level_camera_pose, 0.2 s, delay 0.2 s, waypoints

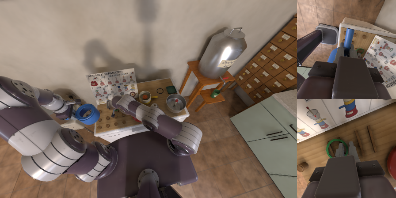R -282 851 459, -2 90 44, 100 0 3, 19. L -466 600 246, 0 100 0, -22 -1 98, 18. Base. Camera 888, 0 84 54, 100 0 0
R430713365498590544600500503019 L384650311500600500478499598018 B500500500

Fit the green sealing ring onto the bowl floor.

R430713365498590543600500504000 L384650312500600501478499598000
